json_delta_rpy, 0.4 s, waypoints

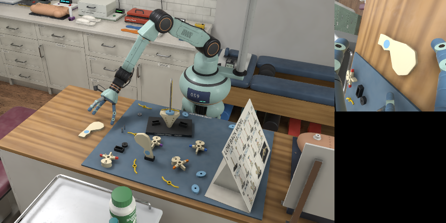R 591 -410 72, 74 -23 -63, -61 18 -77, 142, tips 0 -82 146, 71 41 147, -71 41 147. Base. Camera 1754 383 1054, -78 -27 -57, -35 93 3

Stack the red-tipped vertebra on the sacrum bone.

{"arm": {"position": {"x": 31.6, "y": 13.8, "z": 12.6}, "rotation": {"roll": -1.6, "pitch": -1.2, "yaw": 6.1}, "grip": 0.82, "thumb": {"thumb_x": 0.0, "thumb_y": 15.9, "thumb_z": 0.5}, "index": {"index_x": -14.5, "index_y": -8.2, "index_z": 0.5}, "middle": {"middle_x": 14.5, "middle_y": -8.2, "middle_z": 0.5}}, "base": {"forward": -0.1, "left": 0.2, "turn_left": 0.0}}
